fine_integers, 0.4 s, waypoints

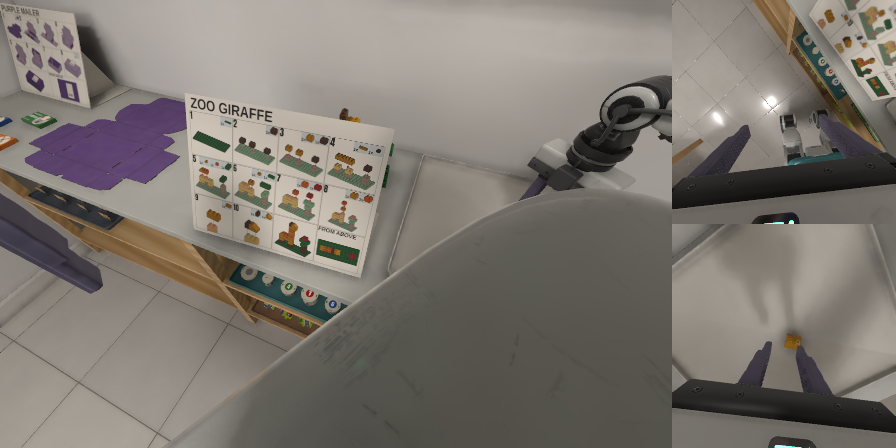R 152 -583 72, 0 -2 -100, -99 15 0, 45. L 346 138 295, 0 0 -100, 0 -100 0, 128. Base. Head -37 52. Camera 130 -46 498, 49 -37 -78, -60 -80 0
15175,-58271,7153,20440,-23713,193,4535,34606,13840,29457,31409,-4,-23,12800,0,0,0,-6481,9016

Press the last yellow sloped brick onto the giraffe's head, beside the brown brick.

13411,-58380,5274,19366,-24713,53,4535,34600,13846,29456,31411,-5,-14,12800,-1,1,0,-6468,9014
